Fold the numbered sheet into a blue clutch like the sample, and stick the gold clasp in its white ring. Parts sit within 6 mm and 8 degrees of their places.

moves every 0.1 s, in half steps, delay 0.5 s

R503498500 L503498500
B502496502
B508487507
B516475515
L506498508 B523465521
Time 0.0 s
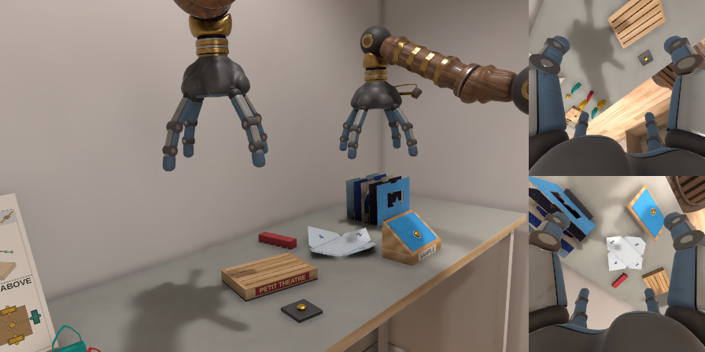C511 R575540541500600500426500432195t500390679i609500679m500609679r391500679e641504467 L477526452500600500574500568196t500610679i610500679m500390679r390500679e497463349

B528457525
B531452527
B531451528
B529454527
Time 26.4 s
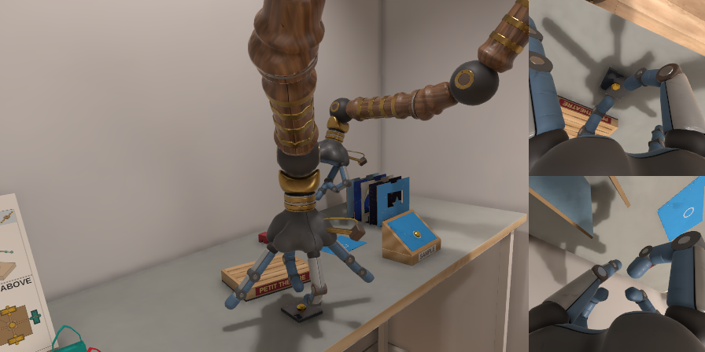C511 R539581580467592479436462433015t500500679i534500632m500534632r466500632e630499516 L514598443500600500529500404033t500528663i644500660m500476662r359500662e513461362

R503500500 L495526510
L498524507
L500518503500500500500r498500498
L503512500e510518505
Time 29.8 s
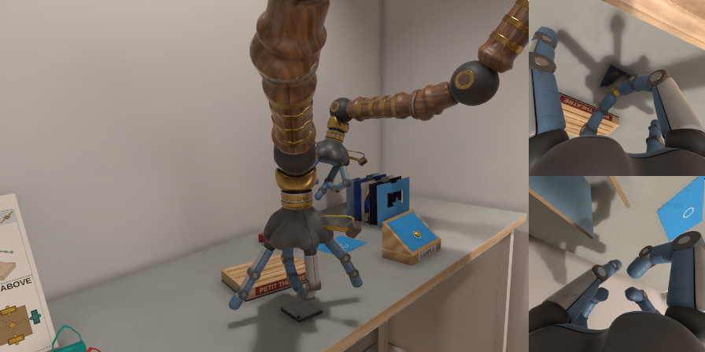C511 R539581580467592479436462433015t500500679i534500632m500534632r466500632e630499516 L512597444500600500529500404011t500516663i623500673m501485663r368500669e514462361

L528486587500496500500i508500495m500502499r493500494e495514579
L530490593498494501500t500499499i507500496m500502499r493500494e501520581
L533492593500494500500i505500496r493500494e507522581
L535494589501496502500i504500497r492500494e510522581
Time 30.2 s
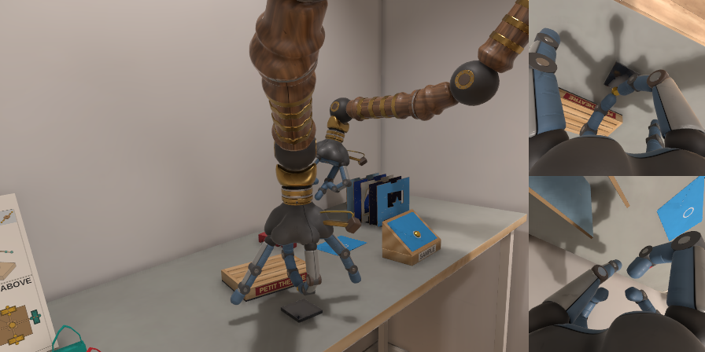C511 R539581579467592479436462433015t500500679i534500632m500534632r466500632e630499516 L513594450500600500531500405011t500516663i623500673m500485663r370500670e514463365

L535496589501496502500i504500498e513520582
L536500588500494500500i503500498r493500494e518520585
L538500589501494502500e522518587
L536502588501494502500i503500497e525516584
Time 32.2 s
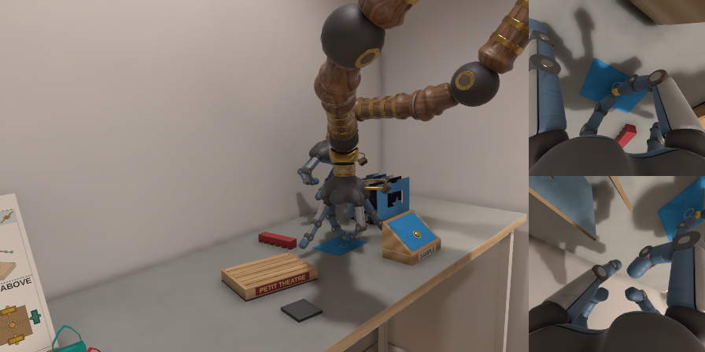C511 R540581580467592479436462433015t500500679i534500632m500534632r466500632e630500515 L551600530500600499545499411012t500515663i635500667m500485663r363500665e540477441

hold
hold
hold
L499508498501498502500
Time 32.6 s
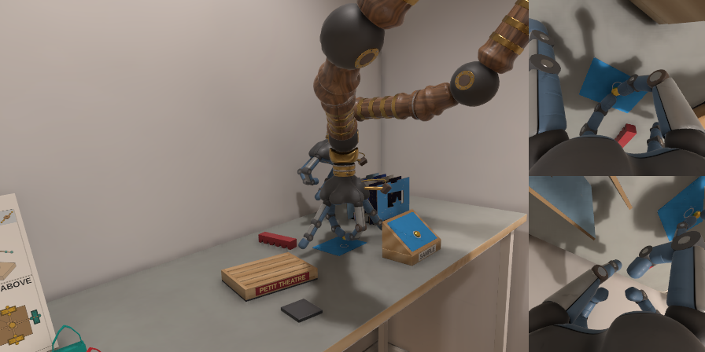C511 R539581580467592479436462433015t500500679i534500632m500534632r466500632e630500516 L551600530500600499545499411012t500515663i635500667m500485663r363500665e540477441

L497520497
L500522497
L499516498
L499510498
L500506497
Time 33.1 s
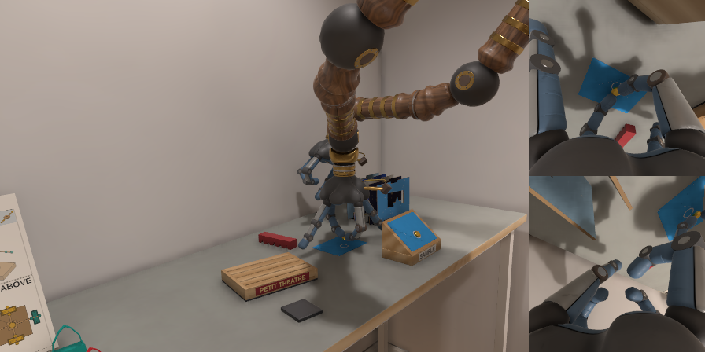C511 R539581580467592479436462433015t500500679i534500632m500534632r466500632e630500516 L551601530500600500545500411012t500515663i635500667m500485663r363500665e540477441

L502502496
hold
hold
L502500496500500500500t500499500i503500497m501501499r498500498
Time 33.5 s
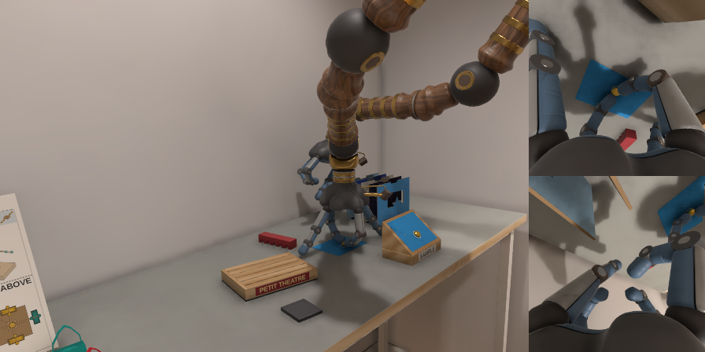C511 R539581580467592479436462433015t500500679i534500632m500534632r466500632e630500516 L550605530500600500546500411012t500515663i635500667m500485663r363500665e543479442

Lt500500501i501500500m500501500r499500500
L502496496t500501500m500499500
L502492496t500502500m500498500
L500484497t500504500i502500499m500496500
R500496494 L500472494t500509500i506500495m500491500r495500496
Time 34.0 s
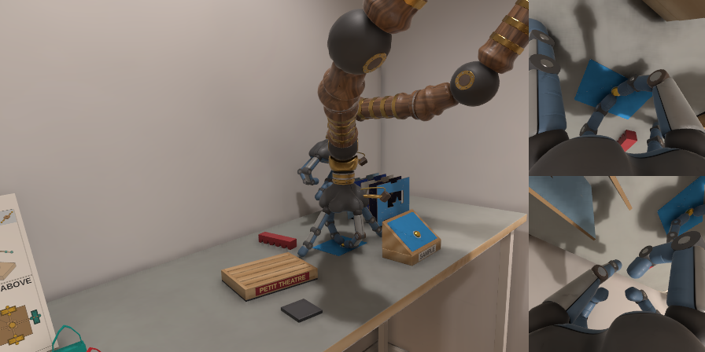C511 R539581580467592479436462433015t500500679i534500632m500534632r466500632e630500516 L550606530500600500546500411012t500515663i635500667m500485663r363500665e543479442

R493490477500496500500 L501454480t500510500i507500494m500489500r493500495e465482475
R486484454499492498500 L500438463503498500500r493500495e447480454
R489488427497490497500 L497430447i509500492r496500496e441478438
R499496408496488495500 L496428435i509500492e444478432
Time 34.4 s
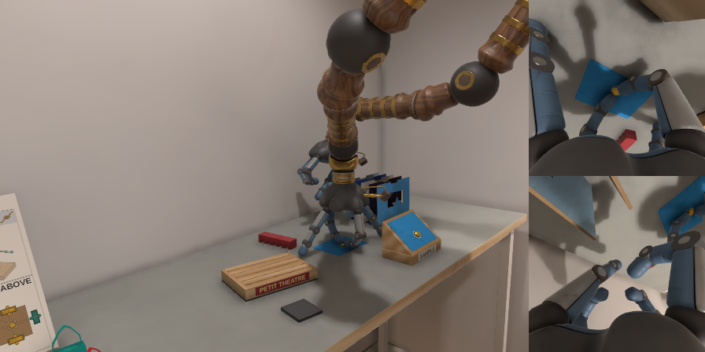C511 R539581580467592479436462433015t500500679i534500632m500534632r466500632e630500516 L550604530500600500545500411015t500518663i636500666m500483663r363500665e542479441

R510508401496486495500 L493426431500498500500r498500498e447476430
R519518404495484497500 L492428433500496500500i505500496e451476431
R526526408495484497500 L488428434i505500496e455474430
R530532413495486497500 L483432438499498498500i503500497e459470435
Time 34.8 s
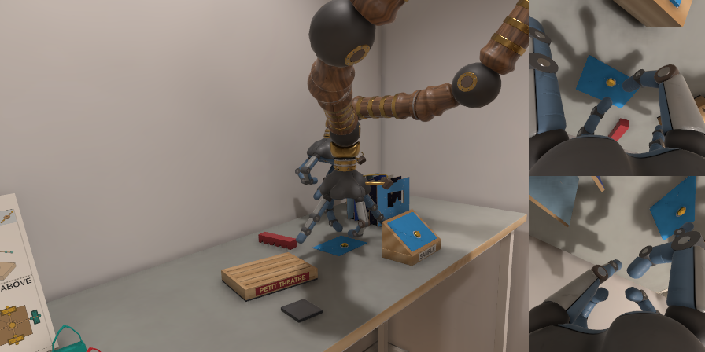C511 R537579571470592477439462431015t500500679i534500632m500534632r466500632e631501511 L550592523499600502546502411035t500527663i639500664m500473663r356500659e531474430

R534538417495486497500 L475444453i501500499e468470451
R539544423496486495500 L472460471i501500499e479476470
R537542442 L483478486e489486488
R530536461497496500500
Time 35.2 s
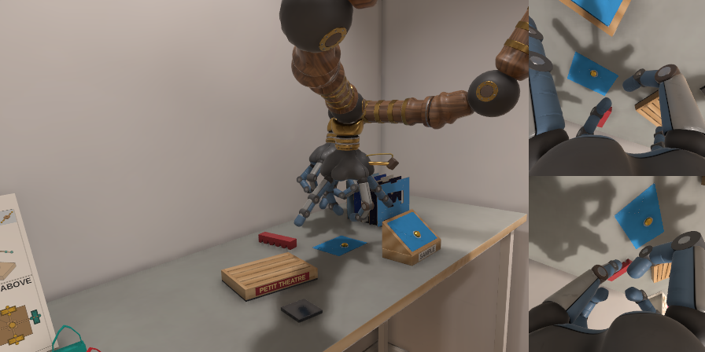C511 R541583549476593471446462425015t500500679i534500632m500534632r466500632e638507502 L548576508499600503548504412036t500527663i645500658m500472663r354500657e519469413

R518522481
hold
R503498500
hold
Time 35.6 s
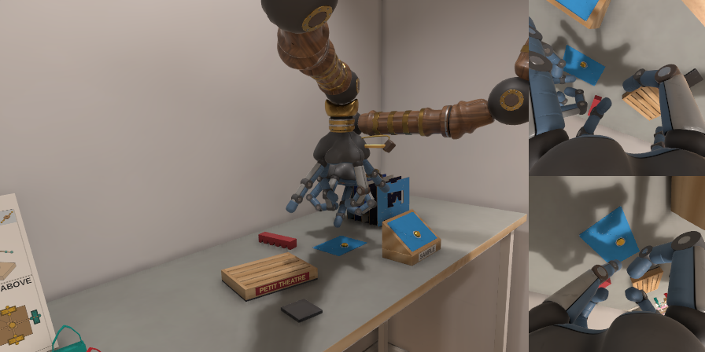C511 R549592533481593467451462421015t500500679i534500632m500534632r466500632e647512495 L543567501499600503548503413036t500527663i644500659m500472663r354500657e514464404

R502500499
R504514499500502500500
R506526500
R504530502
